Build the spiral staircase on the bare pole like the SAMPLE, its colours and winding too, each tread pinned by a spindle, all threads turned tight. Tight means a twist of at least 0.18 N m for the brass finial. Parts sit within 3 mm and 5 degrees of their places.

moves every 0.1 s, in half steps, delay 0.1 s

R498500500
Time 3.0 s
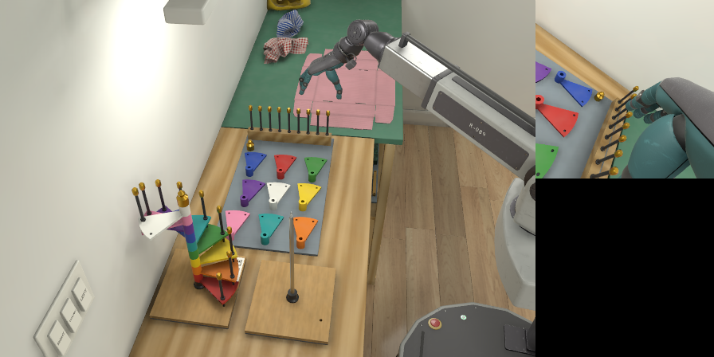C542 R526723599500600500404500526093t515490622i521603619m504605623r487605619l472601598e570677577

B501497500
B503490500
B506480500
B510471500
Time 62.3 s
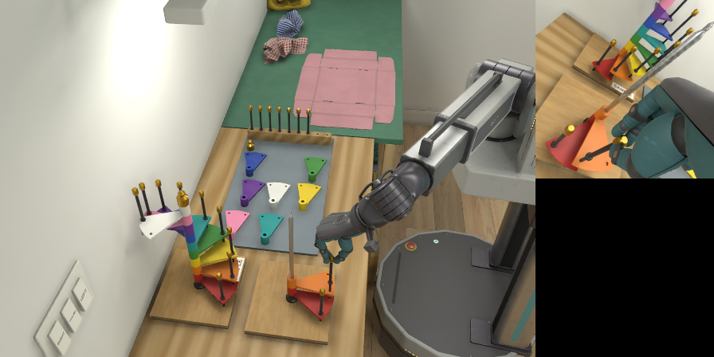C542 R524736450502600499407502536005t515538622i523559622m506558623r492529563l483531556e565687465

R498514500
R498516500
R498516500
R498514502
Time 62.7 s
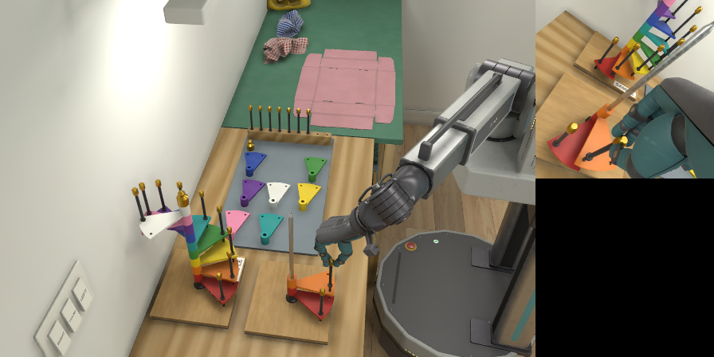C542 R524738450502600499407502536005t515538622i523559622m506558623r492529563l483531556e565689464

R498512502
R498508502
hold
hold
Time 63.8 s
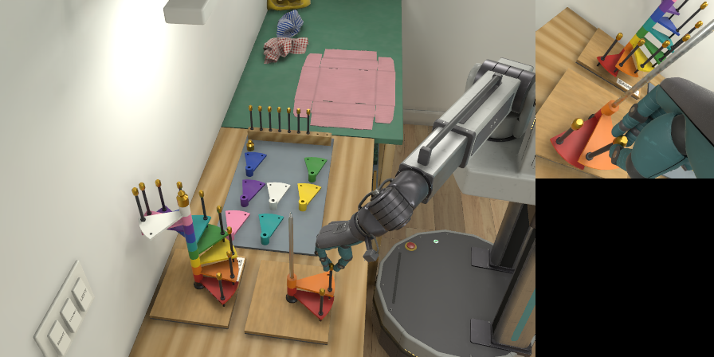C542 R524742449502600499407502536005t515538622i523559622m506558623r492529563l483531556e565693464

R498504502
R498506502
hold
hold
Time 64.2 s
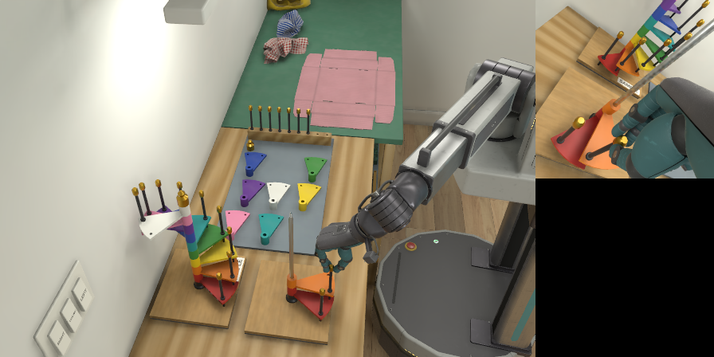C542 R524743449502600499407502536005t515538622i523559622m506558623r492529563l483531556e565694464

hold
hold
R498498502t499504499i500499500m500497499
Rt500499500i500501500m500501500r500500499
Rr500500501
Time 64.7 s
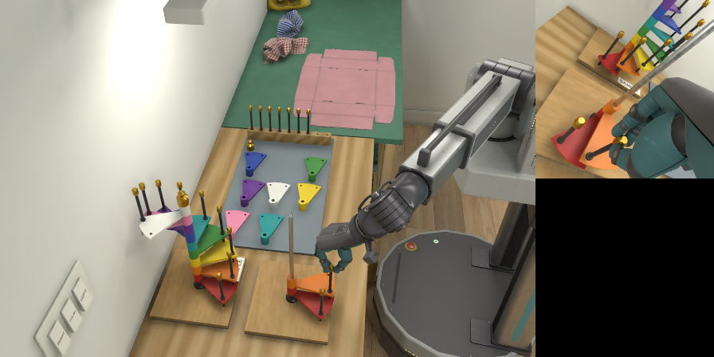C542 R524743449502600499407502536006t515538622i523559622m506558623r492529563l483531556e565694464

Ri500501500r499500500
Rt500499500i500501500m500501500r500500499
Rt500498500i500502501r500500501
Rt500494500i500505501m500505500l500500501
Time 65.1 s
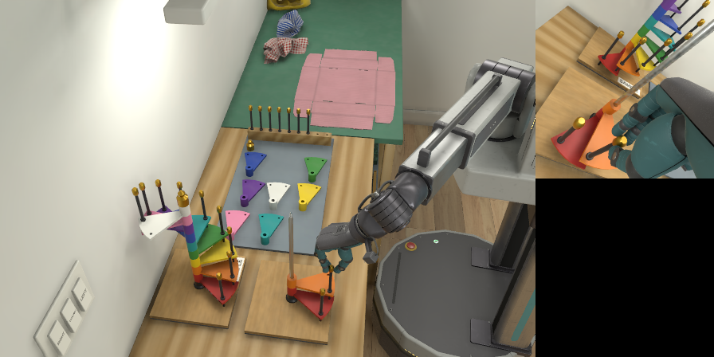C542 R524743449502600499407502536009t515536622i523560622m506560623r492529564l483531556e565694464

Rt500492500i500508501m500508500r500500503l500500507
Rt500490500i500511500m500510500r499501509l500499508
Rt500489500i500512500m500511500l500500506
Rt500489500i500511500m500511500l500500506
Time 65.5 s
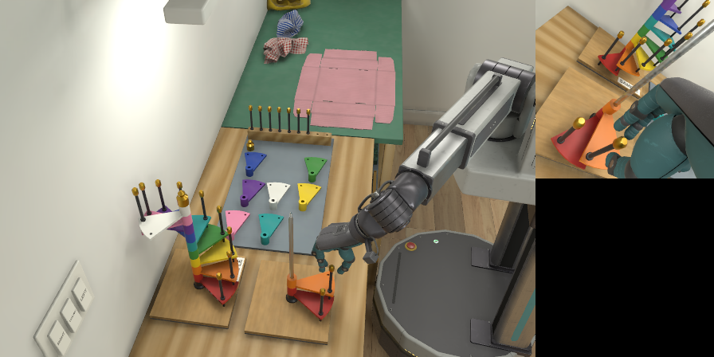C542 R524743449502600499407502536025t515528622i523569624m506567623r492529569l483531561e565694464

Rt500491500i500507499m500508500r500501503l500500505
R498490502498498498500i500503499r500501503l500500504
R499474504498496500500r500501503
R498464517496488501500l500501502
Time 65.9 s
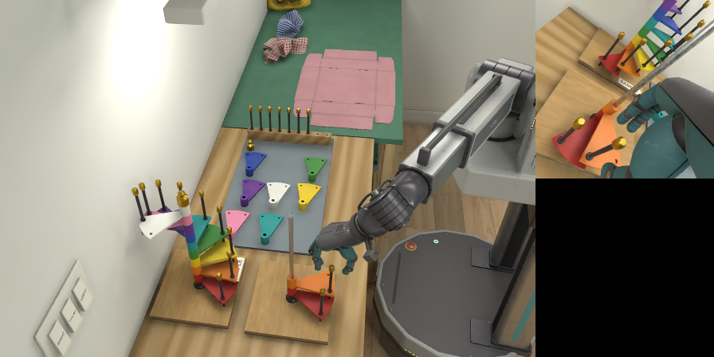C542 R524742449503600499406503535047t515517622i523579623m506579623r492530576l482531568e565693464

R496466536490478502500
R491476559488470503500l500501502
R487488577486466503500
R483500588486466503500l500501501
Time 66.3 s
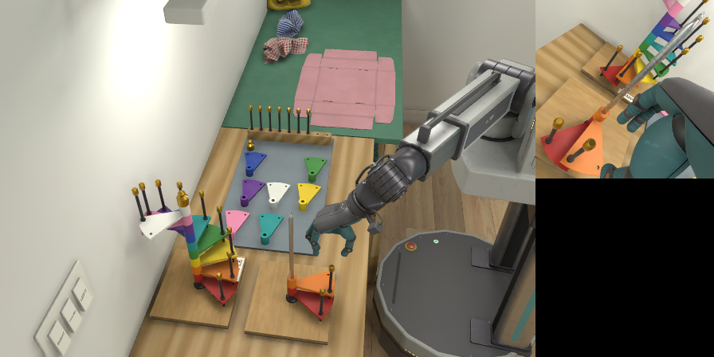C542 R523736456502600494402503520048t515516622i523579623m506579623r492531578l482531569e566688477

R482508594486466503500l500501501
R481514597488466501500
R477518598487466499500
R475522596487464499500
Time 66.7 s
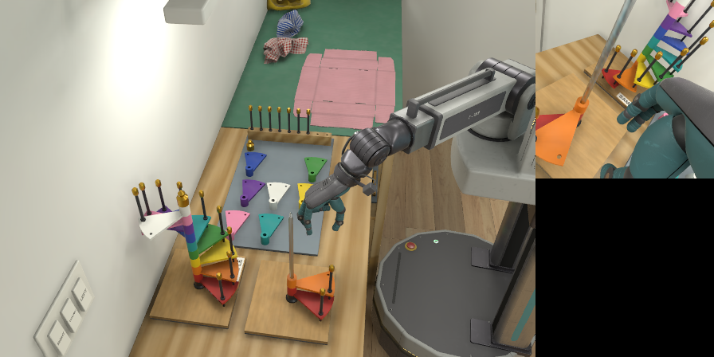C542 R519738478504599483400503491048t515516622i523579623m506579623r492531578l482532570e565690505

R473524596487464499500
R473526596487466497500
R473528596487466495500
R470532595488466494500
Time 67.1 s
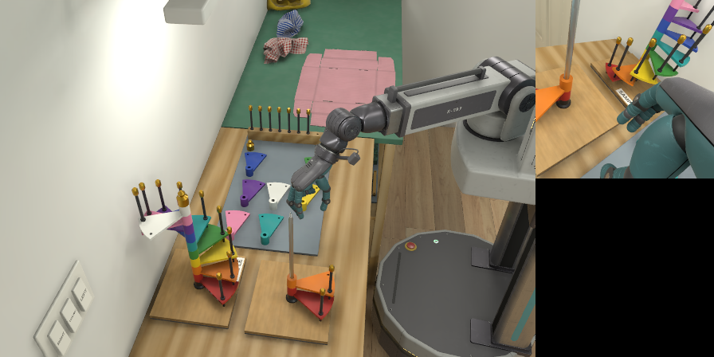C542 R514743498512596475406502465048t515516622i523579623m506579623r492531578l482532570e557696531

R470534595488466494500
R470534595488464494500
R470536595490464494500
R474538592490464492500
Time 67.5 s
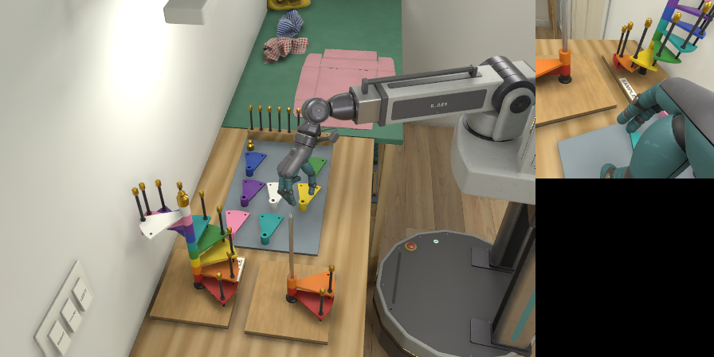C542 R508751518523593471419501441048t515516622i523579623m506579623r492531578l482532570e544703553

R477540589492464492500
R481542578492466492500
R488542564491466490500
R496536544494470491500
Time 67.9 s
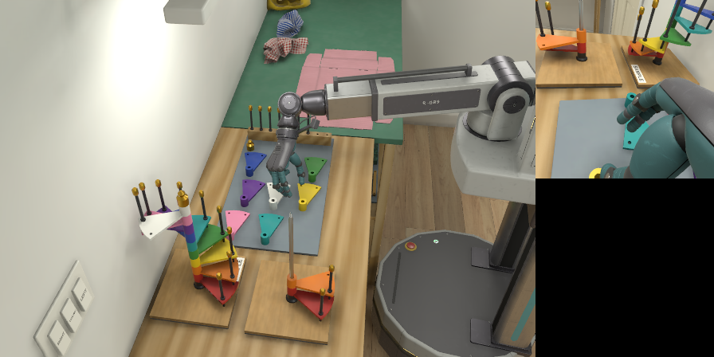C542 R504759536536589472437500422048t515516622i523579623m506579623r492531578l482532570e528713572

R501528520496478493500
R504516507499486496500
hold
hold
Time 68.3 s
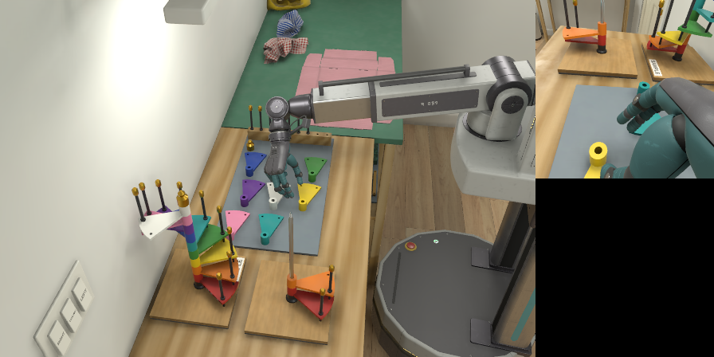C542 R505764540543587475449500414048t515516622i523579623m506579623r492531578l482532570e519719578

hold
R507516496t500501500i500498500m500497500
R514532491t500505500i500495500m500494500
R518540490
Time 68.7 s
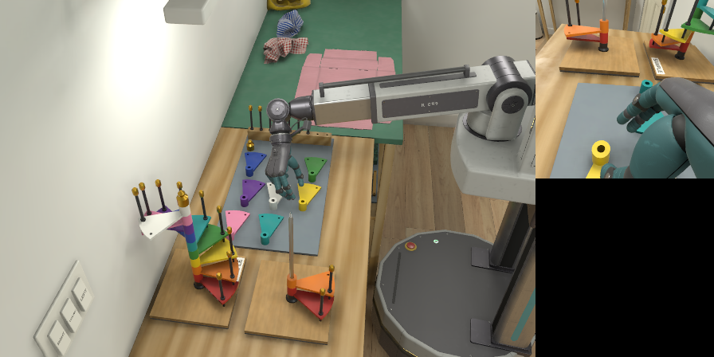C542 R506767539543587476449501414047t515516622i523578623m506577623r492531578l482532570e520720577

R520542489i500495500m500494500
R518538490t500503500i500495500m500494500
R513528493t500504500i500495500m500494500
R508514498t500504500i500495500m500494500
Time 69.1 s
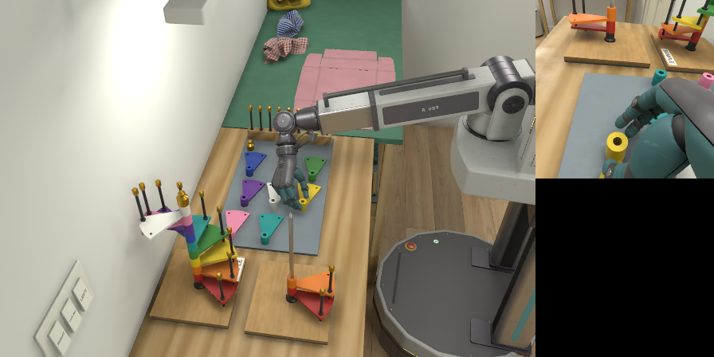C542 R510775537543587475449501414034t515521622i523571623m506569623r492531578l482532570e524728575

R502504502t500505500i500495500m500494500
Rt500505500i500495500m500494500
Rt500505500i500495500m500494500
Rt500505500i500495500m500494500
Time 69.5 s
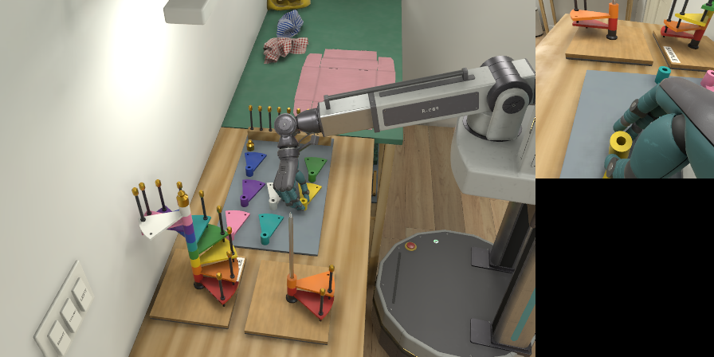C542 R511777536543587475449501414022t515527622i523565623m506562623r492531578l482532570e525729574

Rt500501499i500495499m500499499
Ri500495499
hold
Rt500501500i500501501
Rt500508498m500496499l501500500
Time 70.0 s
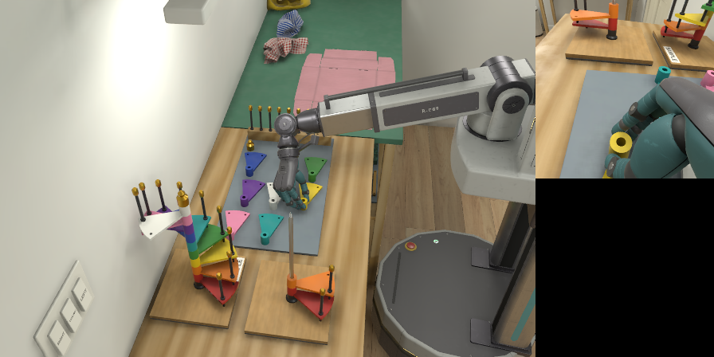C542 R510777536543587476449501414019t515527622i523560622m506561623r492531578l482532570e525729574

Rt501514496i499498499m500493497r500499496l501499497
Rt502518494i499494498m500491496l502499496
Rt501516495m499490496r500499496
Rr500499496l502500496
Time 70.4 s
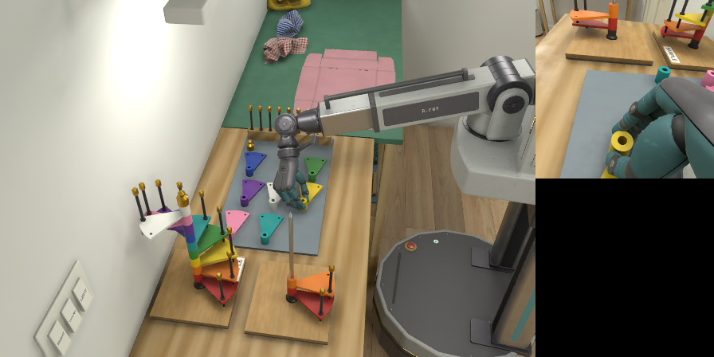C542 R510777536543587476449501414016t516529621i523560622m507561623r492530575l482531568e525729574

Rm499490496r500499496l501499496
R498498502r500499496l501499496
R498488502r500499496l501499496
R500474500500502498500r500499496l501500497
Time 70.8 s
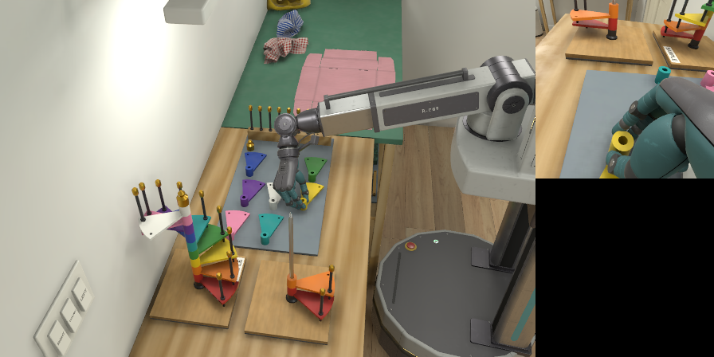C542 R510776536543587476449501414016t516530621i523559622m506561623r492529571l483530563e525729574

R500448492500508500500i499496499r500499496l501500497
R498424482500516502500r500499496
R497410468500520502500
R496410454500520502500t500515495r500500497l500501499
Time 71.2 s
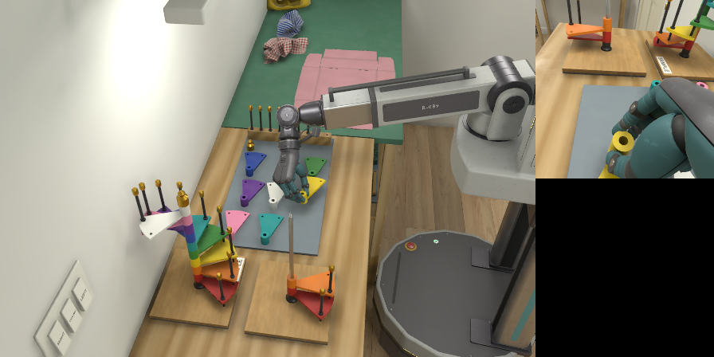C542 R510768535542587474446501416015t516530621i523559622m506561623r492528568l484530559e527720573

R493414444500520502500
R492416438500520500500
R493420434500520500500
R493422432500520502500r499501498
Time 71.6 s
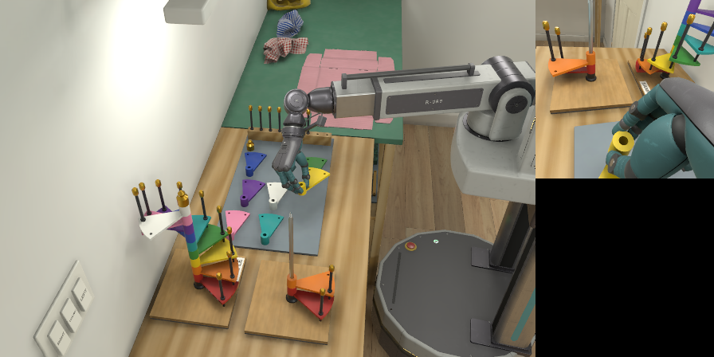C542 R509747522536588469432501426015t516530621i523560622m506561623r492528565l483531557e532704563

R492424430498520502500
R490424430498518502500
R490424430500518500500
R492424428500520500500
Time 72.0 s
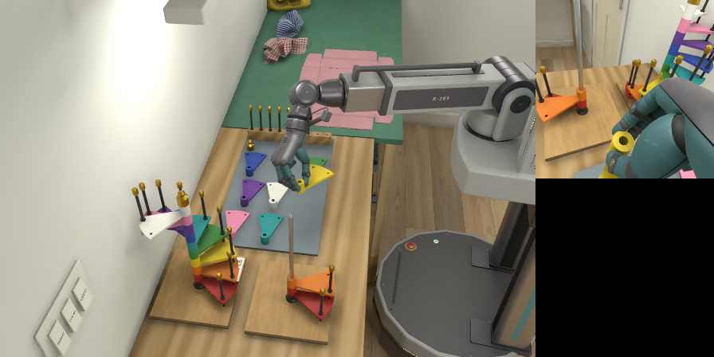C542 R507730506530589465422501437015t516530621i523560622m506561623r492529564l483531557e536690549

R492426428500520502500
R492426428500520502500
R492428428500520502500
R491428426500518502500t499514495
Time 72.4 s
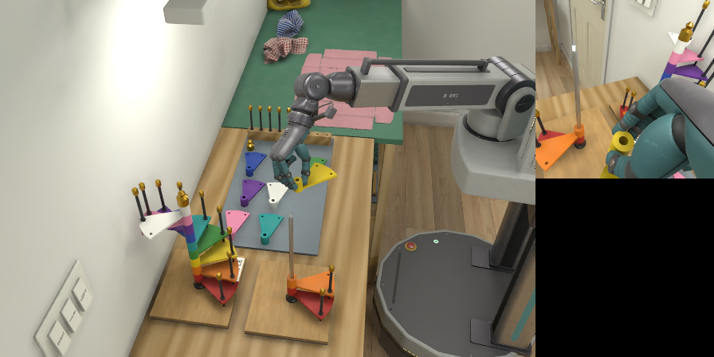C542 R505714490524589462414501449015t516530621i523560622m506561623r492529564l483531557e538676534

R490432422500518500500
R490436420500520500500
R489444416500520502500
R489454416500520502500
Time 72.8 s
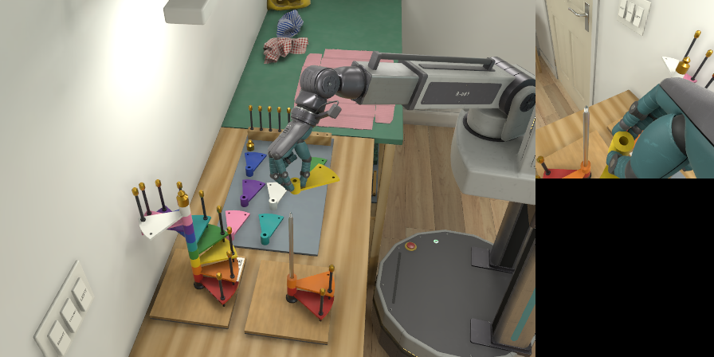C542 R503699472518590460407502462015t515530621i523559622m506561623r492529564l483531557e540663517

R491474432500516500500
R494492454500512500500
R497498478
hold
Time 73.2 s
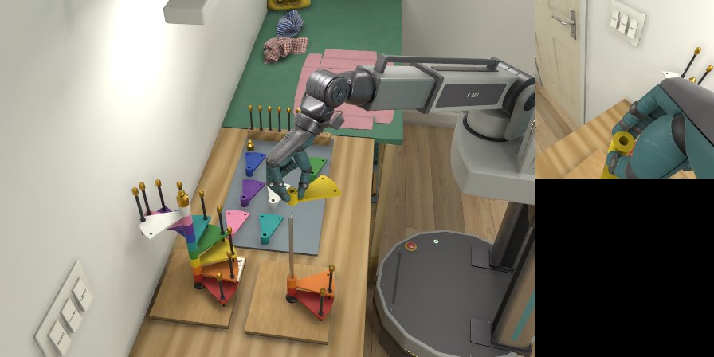C542 R501693457512591459403501474015t515530621i523559622m506561623r492529564l483531557e541657502

R499500504
hold
hold
hold
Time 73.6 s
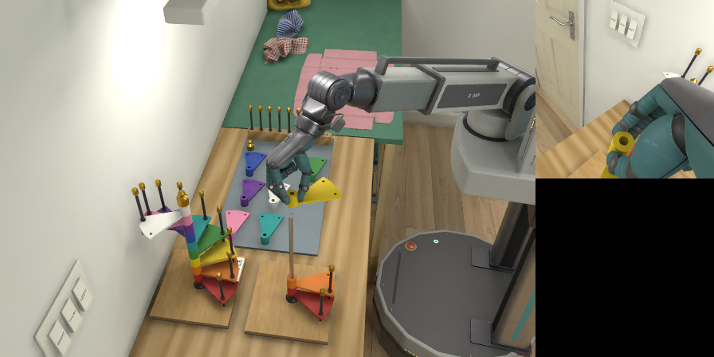C542 R501693456512591459403501475015t515530621i523559622m506561623r492529564l483531557e541657501

R496504501502498502500
R496514499505494503500
R495526497505492505500
R496536499503494505500
R496538501502496502500
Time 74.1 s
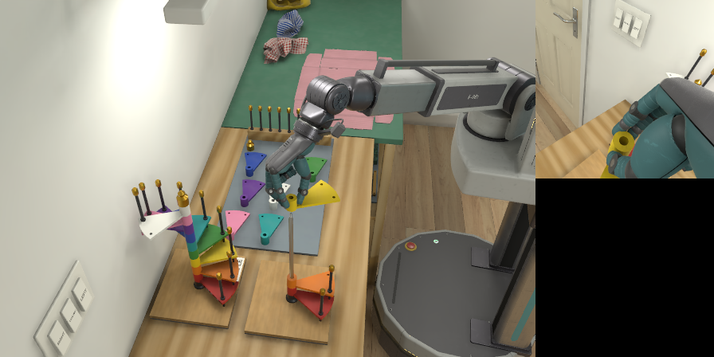C542 R500696455511592462404500471015t515530621i523559622m506561623r492529564l483531557e540659500

R498536502
R499538504i500496499m500489495
R499546504
R498558502
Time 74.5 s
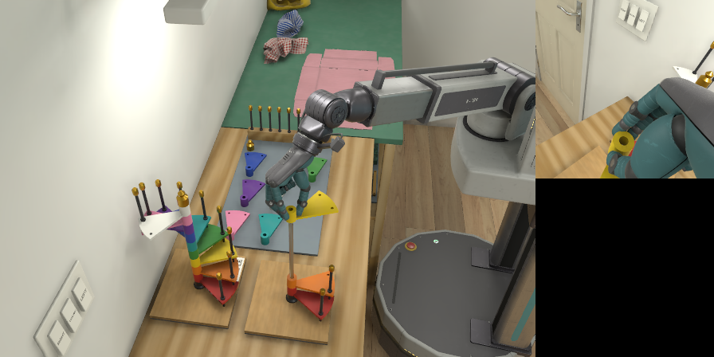C542 R500705455511592463405499469015t515530621i523559622m506561623r492529564l483531557e540666500

R498576502
R498588502
R498592502
R498590502
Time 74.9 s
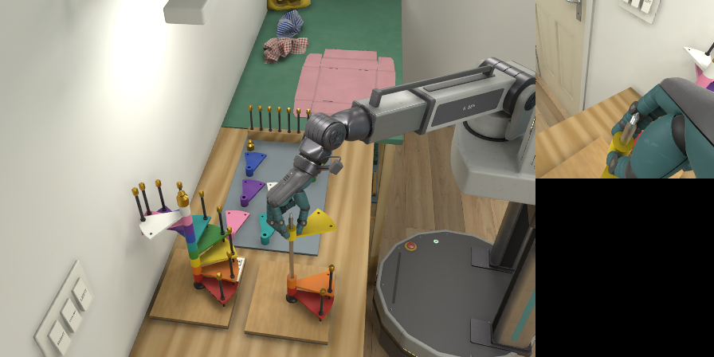C542 R500721455511592463405499469015t515530621i524559622m507561623r492529564l483531557e541680500

R498590502
R498590502
R498590502
R498578502
